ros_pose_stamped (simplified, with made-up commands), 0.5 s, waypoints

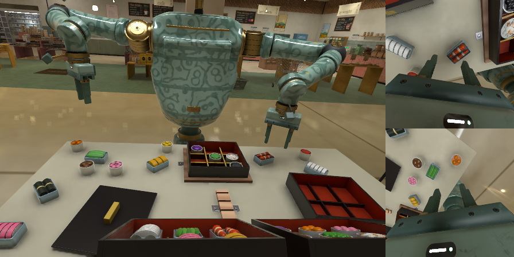R 293 -401 213, 1 0 -100, -74 -68 0, 46. L 362 298 97, 0 -1 -100, -52 -85 1, 58. Base. Camera 1019 -78 447, -90 8 -42, 6 100 7
right_pose: {position: {x: 0.2932, y: -0.4007, z: 0.2130}, orientation: {x: -0.915, y: 0.403, z: -0.004, w: 0.000}}
right_gripper: {position: 0.0464}
left_pose: {position: {x: 0.3621, y: 0.2982, z: 0.0966}, orientation: {x: 0.962, y: -0.272, z: 0.000, w: 0.003}}
left_gripper: {position: 0.0584}
base: {forward: 0.0000, left: 0.0000, turn_left: 0.000}

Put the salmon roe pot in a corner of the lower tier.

right_pose: {position: {x: 0.2931, y: -0.4006, z: 0.2130}, orientation: {x: -0.915, y: 0.403, z: -0.004, w: 0.000}}
left_pose: {position: {x: 0.3199, y: 0.4498, z: 0.0756}, orientation: {x: 0.977, y: -0.213, z: -0.002, w: 0.002}}
base: {forward: 0.0000, left: 0.0001, turn_left: 0.000}
